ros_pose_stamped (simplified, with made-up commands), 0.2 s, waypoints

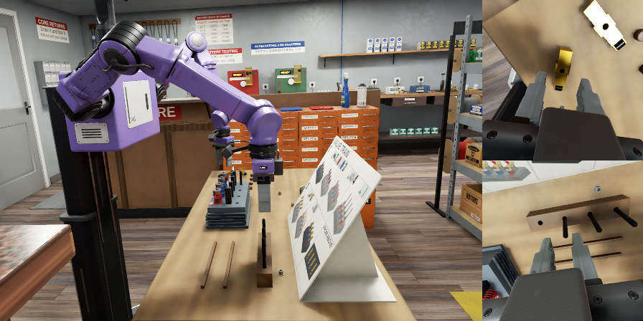R 581 -333 157, 0 0 -100, 9 -100 0, 26. L 334 366 80, 0 0 -100, 86 -51 0, 42. Base. Camera 663 -1134 474, -16 96 -25, 99 15 -5
right_pose: {position: {x: 0.5813, y: -0.3328, z: 0.1570}, orientation: {x: -0.999, y: -0.044, z: 0.002, w: 0.002}}
right_gripper: {position: 0.0256}
left_pose: {position: {x: 0.3344, y: 0.3661, z: 0.0798}, orientation: {x: -0.870, y: -0.494, z: -0.001, w: 0.002}}
left_gripper: {position: 0.0422}
base: {forward: 0.0000, left: 0.0000, turn_left: 0.000}

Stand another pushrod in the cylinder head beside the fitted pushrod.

right_pose: {position: {x: 0.5826, y: -0.3361, z: 0.1546}, orientation: {x: -0.999, y: -0.043, z: 0.001, w: 0.000}}
left_pose: {position: {x: 0.3341, y: 0.3668, z: 0.0795}, orientation: {x: -0.870, y: -0.494, z: 0.000, w: 0.002}}
